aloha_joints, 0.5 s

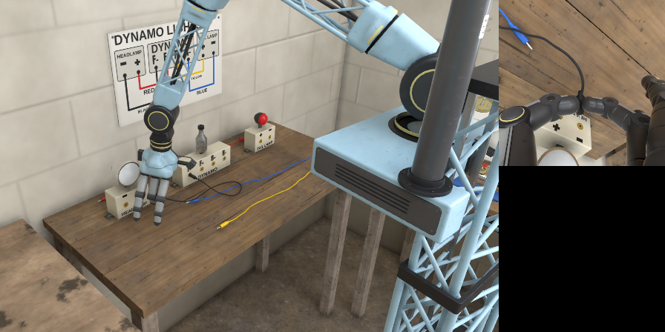R joints -25 58 7 101 -20 15 -84, 655 340 931, 10 6 -99, -65 76 -2, 3, tips 0 -16 156, 30 95 176, 0 10 159, -30 95 176. Torso joints 753. Base. Camera -369 865 1692, 66 -56 -50, -64 -77 3
[-0.431, 1.018, 0.114, 1.758, -0.343, 0.268, -1.469, 0.02, 0.000, -0.016, 0.156, 0.030, 0.095, 0.176, 0.000, 0.010, 0.159, -0.030, 0.095, 0.176, 0.753, 0.000, 0.000, 0.000]

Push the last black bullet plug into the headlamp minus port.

[-0.692, 1.107, -0.076, 1.645, -0.082, 0.305, -0.981, 0.00, 0.000, 0.000, 0.147, 0.030, 0.095, 0.176, 0.000, -0.016, 0.140, -0.030, 0.095, 0.176, 0.753, 0.000, 0.000, 0.000]
